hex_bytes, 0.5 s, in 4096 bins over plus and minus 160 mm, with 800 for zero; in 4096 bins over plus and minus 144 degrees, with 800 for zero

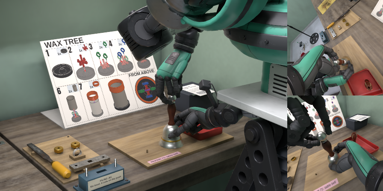R 82 551 1296, -79 61 4, 4 -1 100, 42, tips 16 18 124, 24 74 125, 7 77 125, -10 43 56, -22 42 51. L 80 444 1296, 18 97 16, 76 -24 60, 22, tips 15 -28 124, 24 -65 125, 6 -66 125, -10 -40 66, -22 -40 59. Base. Camera 602, 0 32 95, 100 0 0

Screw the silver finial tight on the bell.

800800800800800800BA280180D8008007F48008008008008008008008008008007FD7F37F580281A7AFFB981A6F67A37EB88A7D87F087F7D68017FF7DA80A8007E2800800800
